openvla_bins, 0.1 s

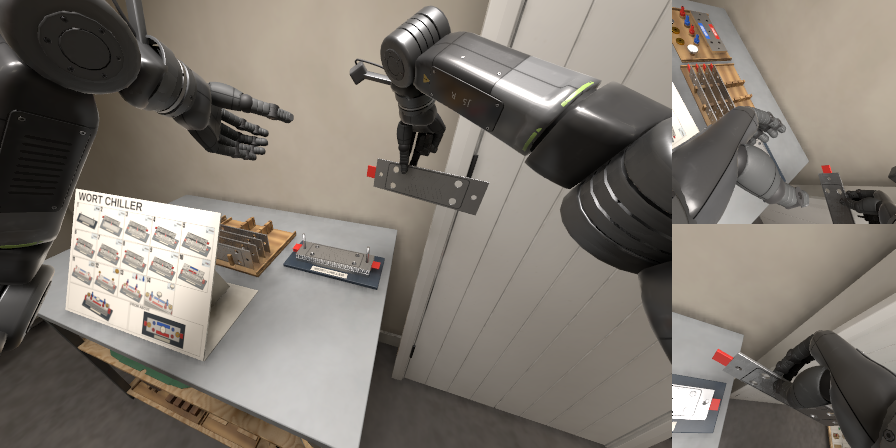R 155 -126 494, -2 84 54, 60 -42 68, 0, tips 15 41 124, 24 53 126, 6 54 125, -10 43 56, -22 41 51. L -106 -158 365, 80 4 60, 60 4 -80, 84, tips 15 3 125, 21 -96 126, 4 -96 125, -13 -96 122, -27 -95 107. Base. Head 1 18. Camera 476, 0 -85 -53

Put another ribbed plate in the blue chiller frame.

115 131 127 142 127 156 0 128 128 128 128 128 128 128 128 128 128 128 128 128 128 128 134 137 138 128 125 128 225 128 128 128 128 128 128 128 128 128 128 128 128 128 128 128 128 128 128 128 128
